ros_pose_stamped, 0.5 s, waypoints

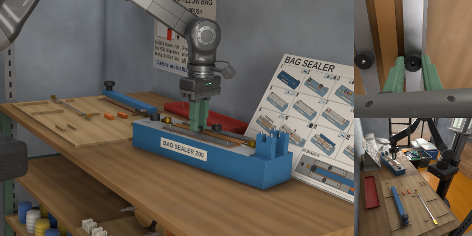R 477 -397 105, 0 0 -100, -100 -5 0, 23. Base. Camera -607 -1275 461, 73 64 -24, 67 -75 4
pose: {position: {x: 0.4774, y: -0.3967, z: 0.1049}, orientation: {x: 0.723, y: -0.691, z: -0.002, w: 0.001}}
gripper: {position: 0.0231}
base: {forward: 0.0000, left: 0.0000, turn_left: 0.000}

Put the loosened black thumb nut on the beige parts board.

pose: {position: {x: 0.4766, y: -0.3942, z: 0.1361}, orientation: {x: 0.737, y: -0.676, z: -0.001, w: 0.001}}
gripper: {position: 0.0001}
